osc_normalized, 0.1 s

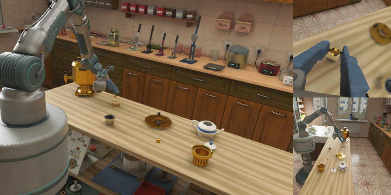R 672 -25 98, 41 -50 -76, -77 -64 0, 36. Base. Camera -547 -708 660, 86 34 -39, 40 -91 9

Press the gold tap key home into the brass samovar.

[-0.047, 0.061, 0.121, -0.006, -0.001, -0.013, 1.00, 0.000, 0.000, 0.000]
